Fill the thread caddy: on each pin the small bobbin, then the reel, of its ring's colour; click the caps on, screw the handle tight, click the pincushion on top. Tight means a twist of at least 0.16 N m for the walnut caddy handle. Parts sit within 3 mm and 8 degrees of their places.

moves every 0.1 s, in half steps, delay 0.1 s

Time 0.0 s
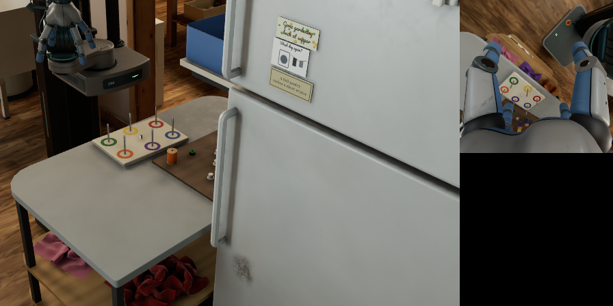C533 R380677665500600500570500571161t500407658i593500658m500593658r407500658e357620732

hold
R518508503500504500500
R548520508500512500500
R579532511500518500500
R598540514500520500500
R603542516500522500500
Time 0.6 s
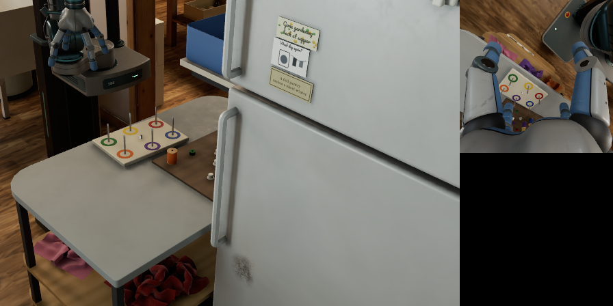C533 R395683667500600500578500562161t500407658i593500658m500593658r407500658e359621729

R605544516500524500500
R605544516500524500500
R605544516501524498500
R606546515499524497500
R606546515499524497500
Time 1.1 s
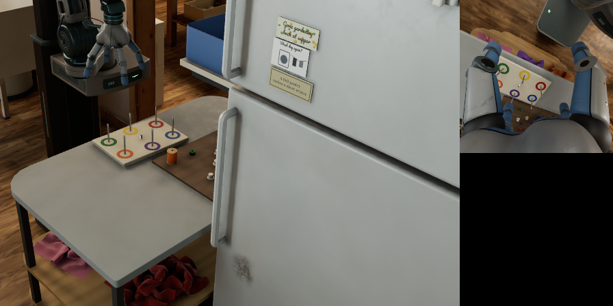C533 R422695671499600500590501543161t500407658i593500658m500593658r407500658e370619719

R605548516501522498500
R603548516501522498500
R603548516501522498500
R604550514499524497500
R604552514499524497500
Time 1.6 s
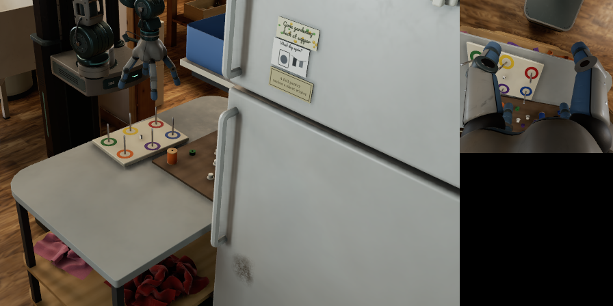C533 R450708675499600500597501523161t500407658i593500658m500593658r407500658e392617710

R601554515499522497500
R599556514501522498500
R598558514499522497500
R587560512499520497500
R574558509499516497500
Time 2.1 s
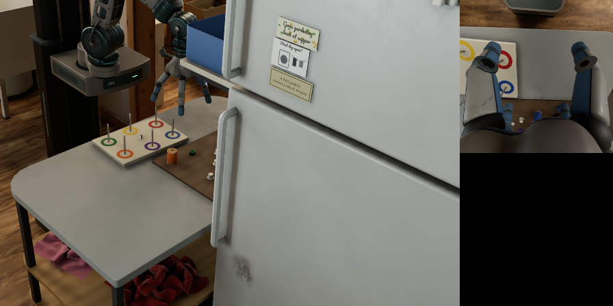C533 R475723679499600500600501503161t500407658i593500658m500593658r407500658e419621704

R548552503501510498500
R523544502
R504528500499502497500
R498512499
hold
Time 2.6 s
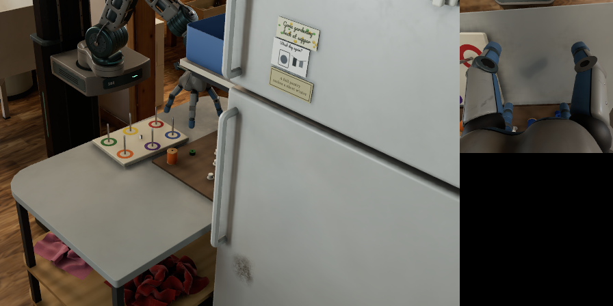C533 R481733680500600500600500498161t500407658i593500658m500593658r407500658e429624702

R501500498
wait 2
R500502500
R499516497
R495530496
R489530489
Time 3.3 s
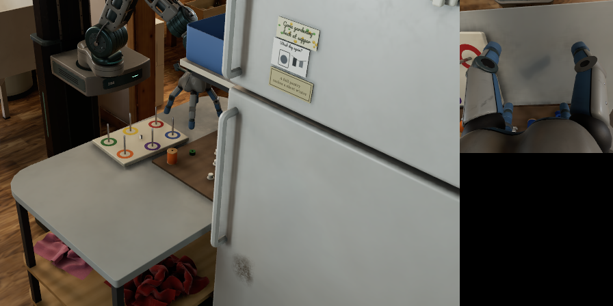C533 R481735680500600500600500498161t500407658i593500658m500593658r407500658e430625702

R486522486
R484512485
R483504483
R477500476
R468500466
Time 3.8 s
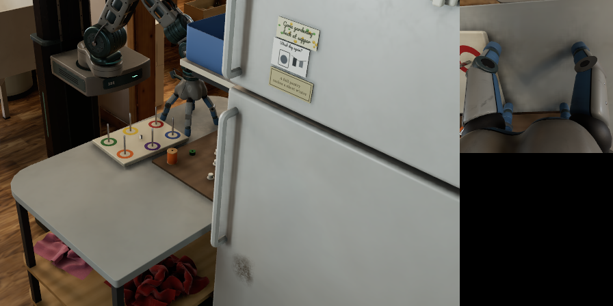C533 R478739677500600500600500499161t500409658i593500658m500593658r408500658e429625699

R456500453t500496498r497500499
R451500449t500494498r495500498
R453500450t500493498r494500498
R455500451t500493497r493500497
R455500451t500493497r492500497
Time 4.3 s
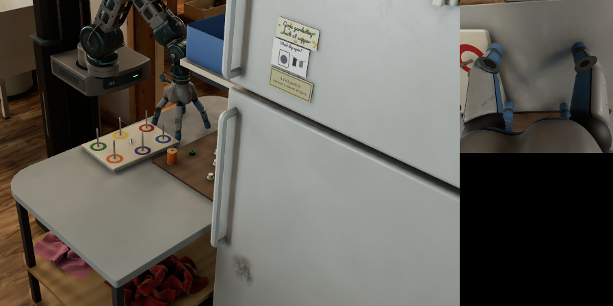C533 R469739667501600500600499499161t500410659i593500658m500593658r411500659e423625694

R455500451t500493496r491500496
R456500453t500492497r490500496
R455500451t500492497
R455500451t500493497r489500495
R454500453t500493497
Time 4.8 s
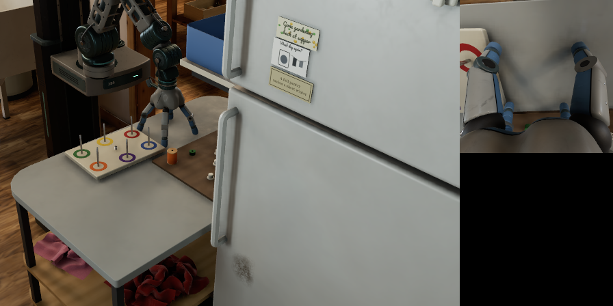C533 R459739655501600500600499499161t500406658i593500658m500593658r409500659e417625689

R456498453t500494497r490500495
R455498451r490500495
R455498451t500495497r490500495
R458498454
R465498463
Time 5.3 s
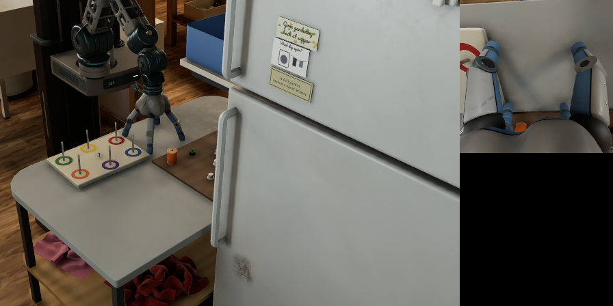C533 R448739644501600501600499499161t500406657i593500658m500593658r406500657e411626684

R475498476t500496498
R492496493
R506490507r493500497
R516476515t500497499
R519464518t500502501r497500499
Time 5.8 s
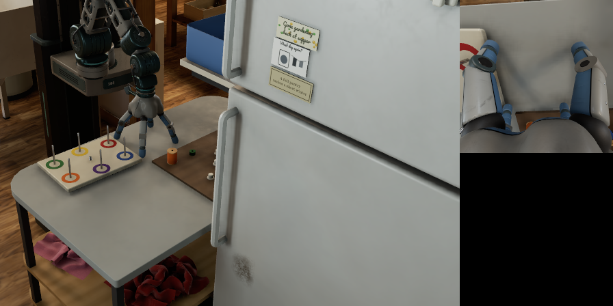C533 R446738642500600500600500498161t500402655i593500658m500593658r401500655e410626685

R518462515t500504502r505500502
R513468511t500504502r507500503
R508482507
hold
Rr502500501
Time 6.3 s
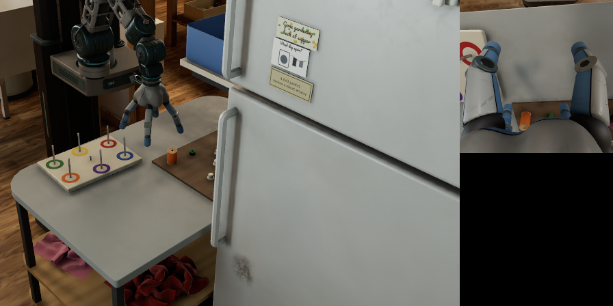C533 R449730645500600500600500498161t500406657i593500658m500593658r405500657e410624689

R500500500
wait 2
Rm500499499r501500499
Rm500482506r518500506
hold
Rm500482505r518500505
Rm500481503r519500503
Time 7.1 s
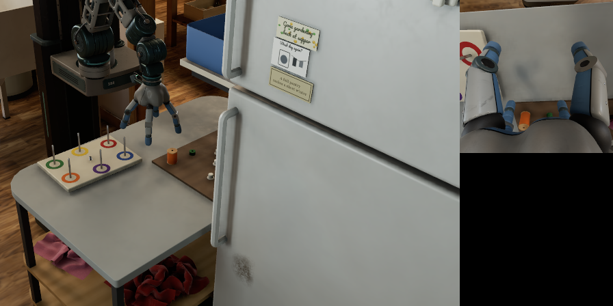C533 R450730645500600500600500498154t500406657i593500658m500579662r421500662e410624689

Rm500481503r519500503
Rm500481502r519500502
Rm500481500r519500500
Rm500481499r519500499
Rm500481498r518500498
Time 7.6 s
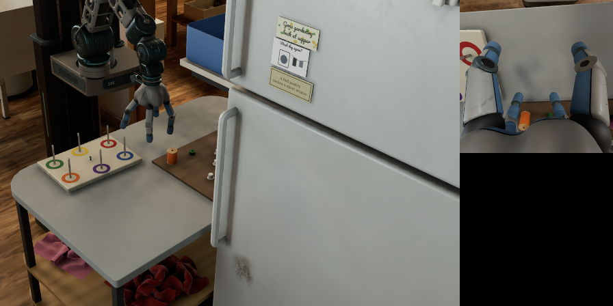C533 R450730645500600500600500498126t500406657i593500658m500551665r448500665e410624689

Rm500482497r518500497
Rm500482496r518500496
Rm500482495r518500495
R511494500497500497500m500483494r517500494
R528482500490498488500m500483493r517500493
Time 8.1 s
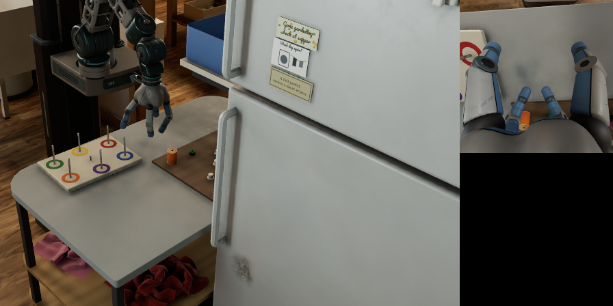C533 R450730645500600500600500498099t500406657i593500658m500524660r475500660e410623689

R546472503484498481500m500484492r516500492
R559466503479498477500m500484492r516500492
R568464502476498474500m500485491r515500491
R568462502474498473500m500485491r515500491
R566462501474498473500m500485490r515500490
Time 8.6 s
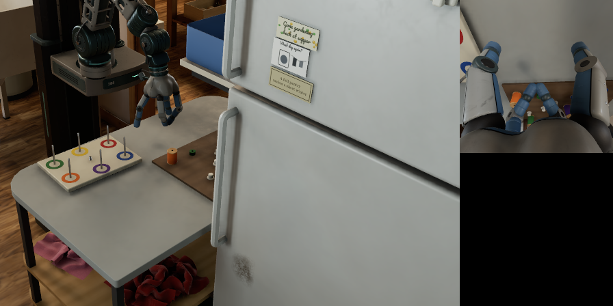C533 R464722645519597483598481502084t500406657i593500658m500509654r490500654e406620698

R568462500474498473500
R572464495474498473500
R573468487473498475500
R579472477473498475500
R586474466474498473500
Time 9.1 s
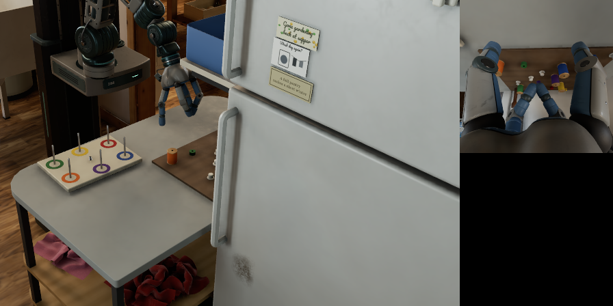C533 R484713642541583462591460511084t500406657i593500658m500509654r490500653e409619702

R587476456474498473500
R585482447475500476500
R585488440478500479500
R583494433482500480500
R578496429482500480500
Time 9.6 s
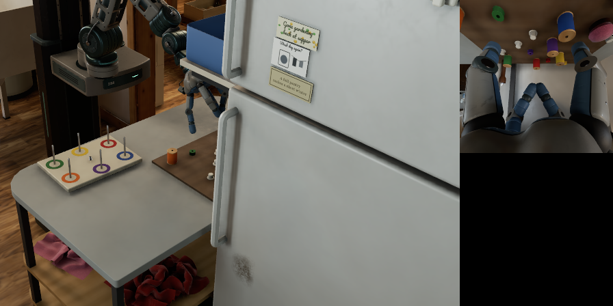C533 R507707629557563447581445521084t500406657i593500658m500509654r490500653e424625696

R577498427483500483500
R576500428485500484500
R575504428487500484500
R569508430488500487500
R563514436490500492500
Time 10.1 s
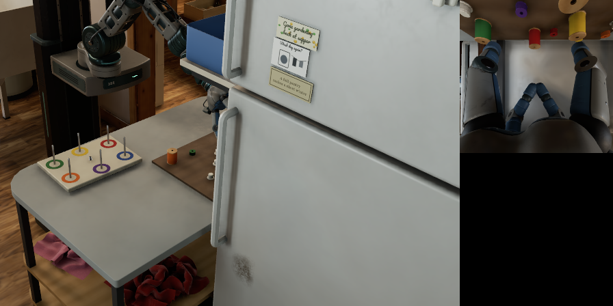C533 R528707610565546440572437529084t500406657i593500658m500509654r490500653e439637685

R558518443494500493500
R552522449
R543522454
R538520463498500499500
R525516473
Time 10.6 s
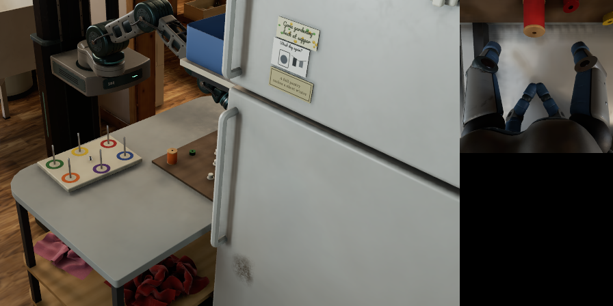C533 R542711597567541438569435532084t500406657i593500658m500509654r490500653e450652678

R511510487
R500502494
hold
hold
hold
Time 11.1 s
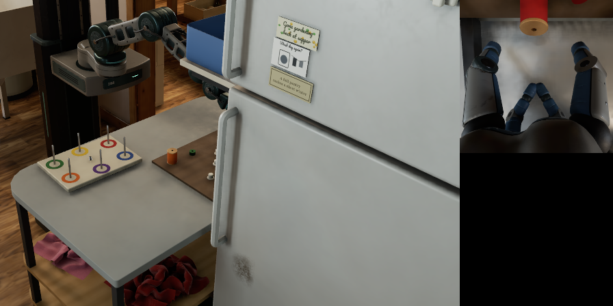C533 R544712594567541438569435532084t500406657i593500658m500509654r490500653e451655677

hold
Rm500487493r491500504
Rm500485490r487500504
hold
Rm500486489
Rm500487488
Rm500488488
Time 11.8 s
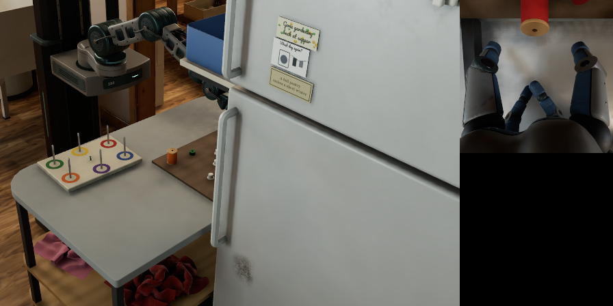C533 R544712594567541438569435532066t500406657i593500658m500491642r478500657e451655677

Rm500490488
Rm500493490
Rm500495492
Rm500497493
Rm500498493
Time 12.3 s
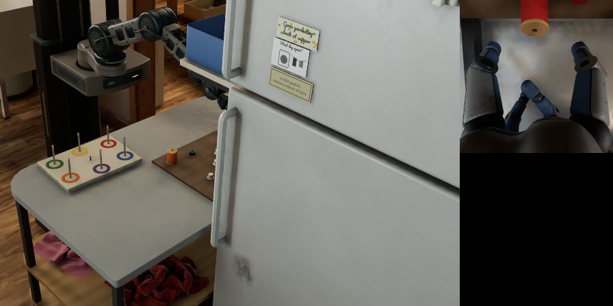C533 R544712594567541438569435532053t500406657i593500658m500478626r478500657e451655677

Rm500498494
Rm500499494
Rm500499494r510500498
Rm500499494r516500492
Rm500499494r516500492
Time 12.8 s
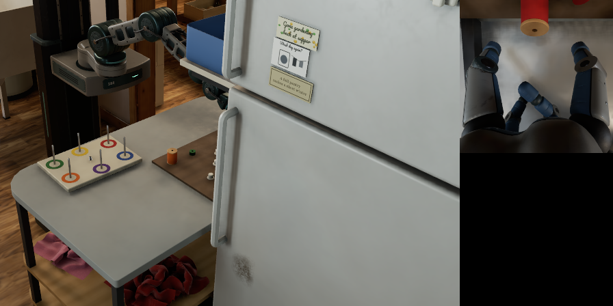C533 R544712594567541438569435532051t500406657i593500658m500476616r482500656e451655677

Rm500500494r515500491
Rm500500494r514500490
Rm500500494r514500490
Rm500500494r513500489
Rm500500494r512500488
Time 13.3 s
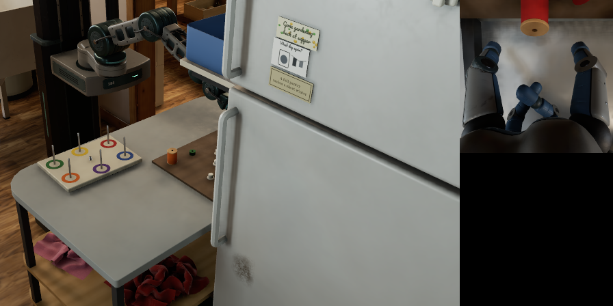C533 R544712594567541438569435532050t500406657i593500658m500475607r505500642e451655677

Rm500501494r512500488
Rm500501494r511500487
Rr510500487
Rr507500489
Rr506500490
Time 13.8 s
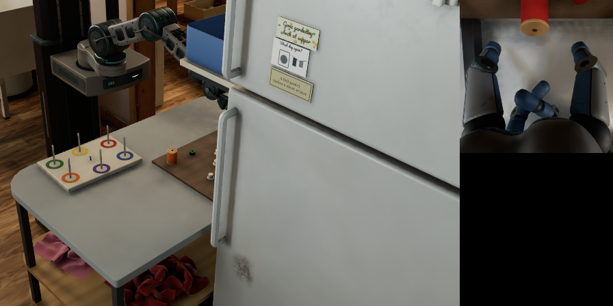C533 R544712594567541438569435532051t500406657i593500658m500476597r519500628e451655677

R503502499r505500490
R513512488502500501500m500500502
R524522475503500503500r505500490
R528530472504500506500r505500490
R524532477505500504500
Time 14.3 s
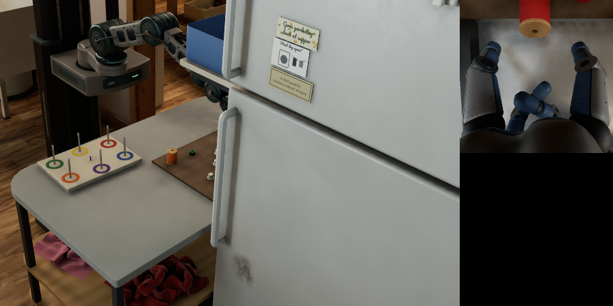C533 R548716591566543438570436531051t500406657i593500658m500476595r519500625e454663675

R514534486503500503500r505500490
R507534492503500503500
R501530496r505500490
R499524504502500501500
R491514507r505500490
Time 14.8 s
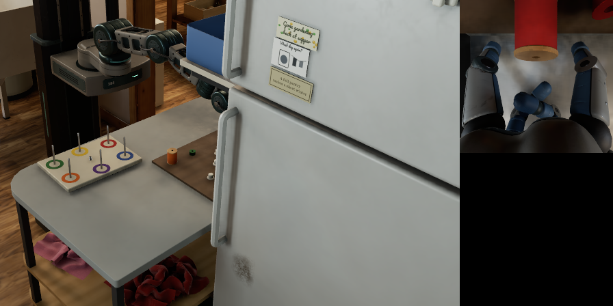C533 R550724588565547440572437529052t500406657i593500658m500477594r520500624e457672674

R484506513
R480502518
R479504522r505500490
R475506527i502500499
R472506528
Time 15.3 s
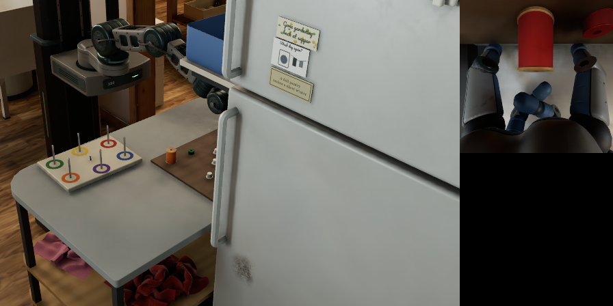C533 R546725592565546440572437530050t500408658i592500658m500477594r520500624e454663675

R472506530e478468507
R475506527i503501499e483474506
R483506517i503501499
R493506508t500497499i503501499
hold
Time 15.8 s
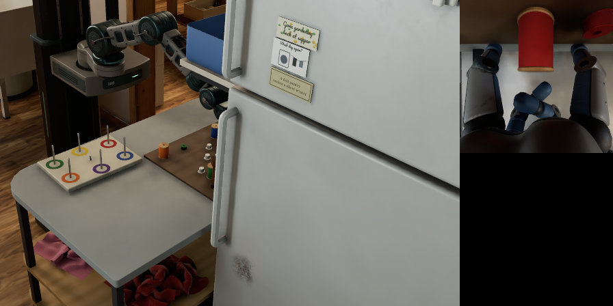C533 R541725598565546439572437530050t500408658i592500658m500477594r520500624e451658676

hold
R481504521505500504500
R464504538506500507500
R454504549506500507500
R455504551506500507500
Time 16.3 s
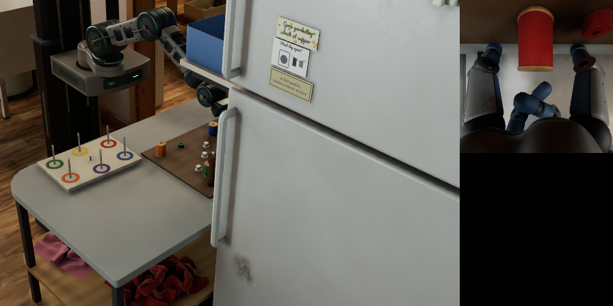C533 R536725603564548440573438529050t500407658i591500659m500477594r520500624e448651679

R453504551506500507500
R452504552508500507500
R451504550508500507500
R450504552508500507500
R450504552506502507500
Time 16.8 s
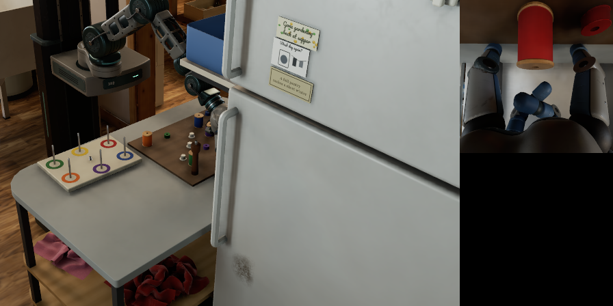C533 R524726615562554443576441526050t500407658i591500659m500477594r520500624e441640685

R452504552506500507500
R453504551506500507500
R452502548508500507500
R453502551508500507500
R453502551506500507500
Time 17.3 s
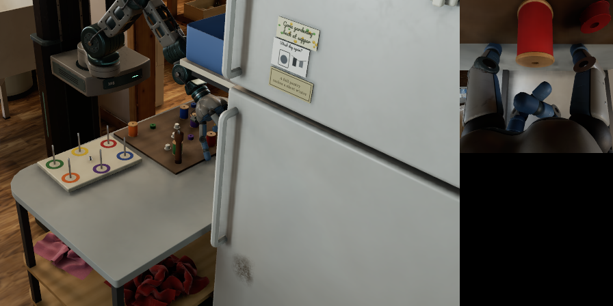C533 R511727629559560446579444523050t500407658i592500658m500477594r520500624e434632691

R455502551506500507500
R454504549506502507500i503500499
R459502546
R466502538505500504500
R478502524505500504500
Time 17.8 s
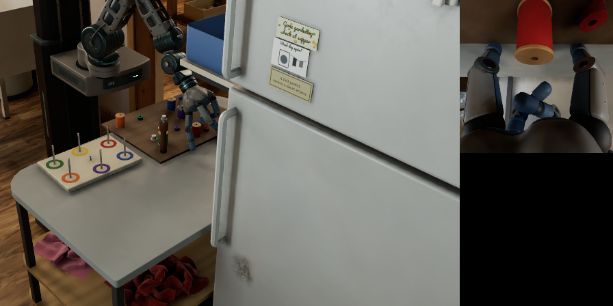C533 R500727641556564448581446521050t500407658i591500659m500477594r520500624e428626698

hold
Ri502500499r505500490
hold
R500500500
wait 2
R510494491t500511499i490500499m500540560r459500533
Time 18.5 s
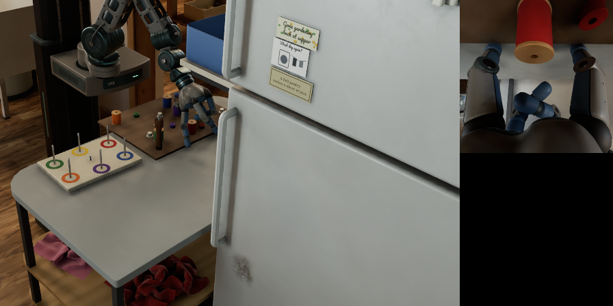C533 R498727643555566449582447520051t500407658i592500658m500477594r520500623e427625698

R520484482m500548564r456500534
R514466486502500501500t500511499i490500499
R501454498501498503500t500511500i490500499
R486456510503496510500t500512500i489500500
R477472517506494517500t500512500i488500500
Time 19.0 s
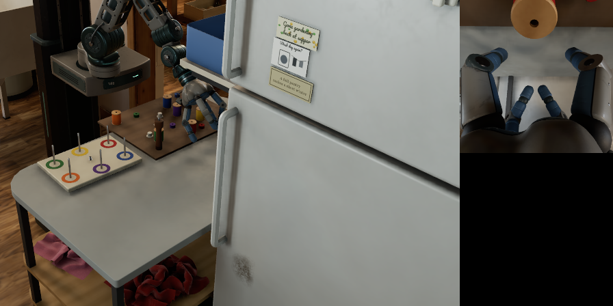C533 R500720641554567450583448520079t500424657i578500658m500522657r477500657e422623700

R467486524510490523500t500512500i488500500
R458496531513488528500t500512500i489500500
R454498532514486531500t500512500i489500500
R453500533516484532500t500512500i488500500
R454500532518484532500t500512500i488500500
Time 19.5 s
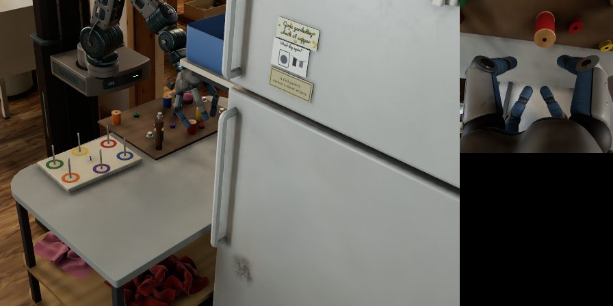C533 R489718649541583462591466525062t500443657i561500658m500524657r476500657e413620703

R454500532518484531500t500512500i488500500
R454500532516484530500t500512500i488500500
R453500533518484531500t500512500i488500500
R453500533519484529500t500512500i487500500
R454500532520484527500t500512500i487500500
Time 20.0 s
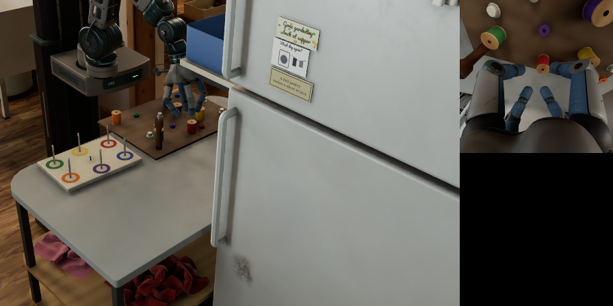C533 R477718658521596481593487535043t500462658i543500658m500524657r476500657e410619704

R454502530520484527500t500511500i487500500
R458506527520484525500t500505500i487500500
R465512523516486519500t500504500i494500500
R474518518512490513500t500501500m500499500r501500500
R485526511507494509500t500511496i486500494m500485494r515500494
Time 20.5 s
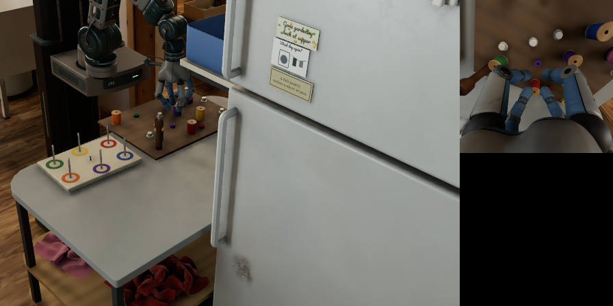C533 R465720666503600497589499546031t500474658i527500658m500524657r476500657e411620702

R495528502t500501500i498500500m500501500r499500500
R500520500m500503501r497500501
R500508500
hold
Ri501500500
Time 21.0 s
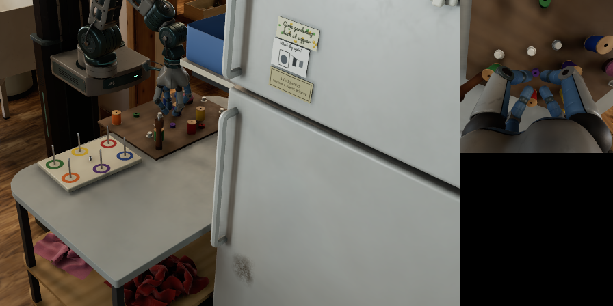C533 R464724667500600500588500548029t500476658i524500658m500524657r477500657e413621700

hold
Rr499500500
hold
R501512498
R501532496
R501546496
R501552496
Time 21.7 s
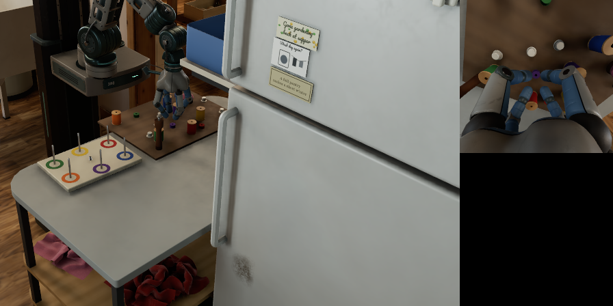C533 R464730666500600500588500548029t500476658i524500657m500524657r476500657e416622698

R500546500
R500534500
R500520500
hold
hold
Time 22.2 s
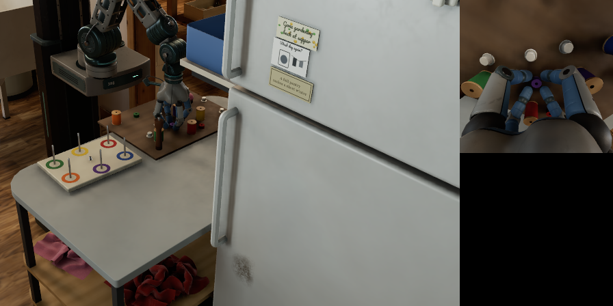C533 R465737666500600500588500548029t500476657i524500657m500524657r476500657e420624696

R500502500
R500500500m500501500
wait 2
Rt500505500i495500500m500495500r505500500
Rm500495500
Rt500505500i495500500m500495500
R500500500t500505500i495500500m500495500r505500500
Rt500505500i495500500m500495500r505500500
